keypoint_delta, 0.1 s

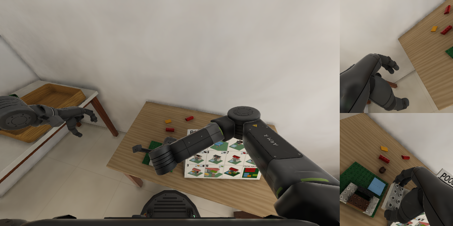R -8 540 237, 0 100 0, 26 0 97, 58, tips 15 8 124, 24 82 125, 6 82 125, -10 43 56, -22 42 51. L -370 413 299, 1 100 0, -26 0 -97, 68, tips 15 -5 124, 24 -89 126, 6 -88 126, -10 -40 66, -22 -39 59. Base. Head 0 47. Camera 725, 0 73 68, 100 0 0

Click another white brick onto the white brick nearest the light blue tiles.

R499540499504501514497501485t501522498i499490499m500489497r500499500l501500500 L500500500498500496501500504t500500500i500500500m500500500r500500500l500500500 B500500500
